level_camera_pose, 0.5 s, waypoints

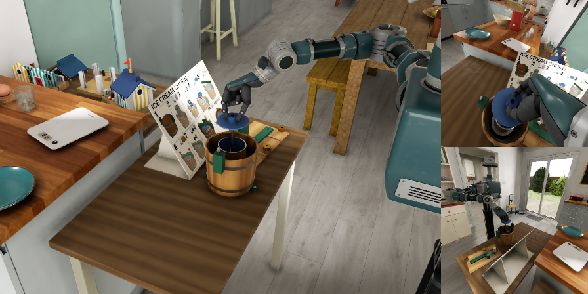R 48 634 1095, -16 92 -35, -91 0 42, 11, tips 16 30 124, 15 66 125, 6 45 63, -10 43 56, -22 42 51. Base. Camera 890, 1 56 83, 100 -2 0
R512658524484592465409500542011t500500500i500500500m500500500r500500500l500500500 B500500500

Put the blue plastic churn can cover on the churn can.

R512660525484592465409500542000t502513497i502487496r500499500l501499500
